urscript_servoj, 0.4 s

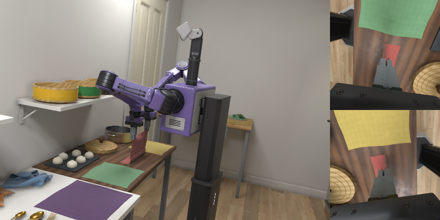R joints 128 34 43 129 -61 -64 -4, 368 -131 965, 0 0 -100, -99 -17 0, 2. L joints 110 36 62 132 -65 -80 33, 332 86 964, 0 0 -100, 99 17 0, 2. Torso joints 813. Base. Camera -567 1549 1457, 43 -88 -18, -88 -45 11
servoj([2.2267, 0.5999, 0.7494, 2.2553, -1.0619, -1.1105, -0.0766]) # right
rq_move(250) # right
servoj([1.9135, 0.6309, 1.0796, 2.2956, -1.1427, -1.3940, 0.5823]) # left
rq_move(250) # left
set_torso([0.813])
set_base([0.000, 0.000, 0.0000])

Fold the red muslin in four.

servoj([2.1689, 0.5794, 0.6749, 2.3493, -1.2826, -1.0083, 0.0625]) # right
rq_move(255) # right
servoj([1.8324, 0.5676, 1.0200, 2.3570, -1.3262, -1.3283, 0.7249]) # left
rq_move(255) # left
